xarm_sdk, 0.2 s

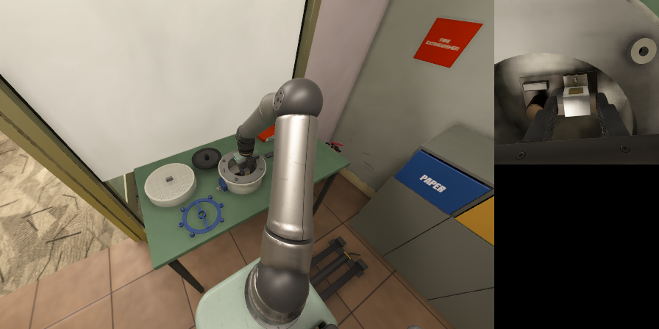R 514 -184 53, 0 0 -100, 0 -100 0, 44. Base. Camera 2 110 723, 59 -34 -73, -50 -86 0
arm.set_servo_cartesian([514.2, -184.4, 53.2, 179.9, -0.1, -0.2])
arm.set_gripper_position(343)
base.move(0.0, 0.0, 0.0)

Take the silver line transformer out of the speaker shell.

arm.set_servo_cartesian([514.2, -184.6, 47.2, 179.8, -0.2, -0.4])
